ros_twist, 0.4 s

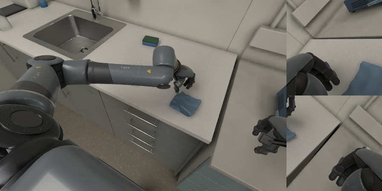R 421 -171 139, 0 0 -100, 100 4 0, 36, tips 17 20 123, 26 73 125, 6 73 124, -13 41 67. L 583 106 54, 4 -2 -100, -86 51 -5, 36, tips 16 -20 124, 26 -73 125, 6 -73 125, -13 -40 66. Camera 115 38 555, 53 31 -79, 50 -87 0

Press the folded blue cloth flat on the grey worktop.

right_twist: {linear: {x: 0.000, y: 0.000, z: 0.000}, angular: {x: 0.00, y: 0.00, z: 0.00}}
right_gripper: {position: 0.037}
right_thumb: {thumb_x: 0.000, thumb_y: 0.000, thumb_z: 0.000}
right_index: {index_x: 0.000, index_y: 0.000, index_z: 0.000}
right_middle: {middle_x: 0.000, middle_y: 0.000, middle_z: 0.000}
right_ring: {ring_x: 0.000, ring_y: 0.000, ring_z: 0.000}
left_twist: {linear: {x: 0.027, y: -0.006, z: 0.006}, angular: {x: -0.04, y: -0.07, z: -0.68}}
left_gripper: {position: 0.036}
left_thumb: {thumb_x: 0.000, thumb_y: 0.000, thumb_z: 0.000}
left_index: {index_x: 0.000, index_y: 0.000, index_z: 0.000}
left_middle: {middle_x: 0.000, middle_y: 0.000, middle_z: 0.000}
left_ring: {ring_x: 0.000, ring_y: 0.000, ring_z: 0.000}
